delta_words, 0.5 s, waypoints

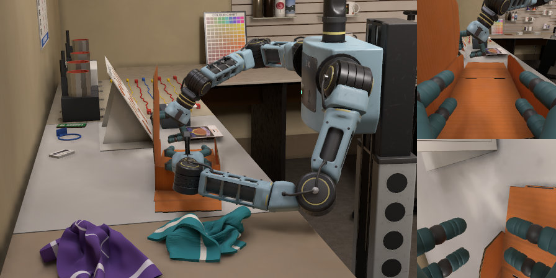R -163 518 1939, -57 82 -2, 82 57 3, 37, tips 18 -26 111, 19 26 111, -19 26 111, -19 -26 111. L -64 482 1623, -3 4 100, 100 0 3, 72, tips 19 44 131, 19 -44 131, -19 -45 131, -19 44 131. Base. Camera 575, 0 26 97, 100 2 0

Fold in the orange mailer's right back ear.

R right 19 down 28 near 19 tipaway 0 close 1t500500500i500501500m500500500r500500500 L left 2 down 7 away 1 tipaway 1 open 1t500500500i500500499m500499500r500498500 B500500500
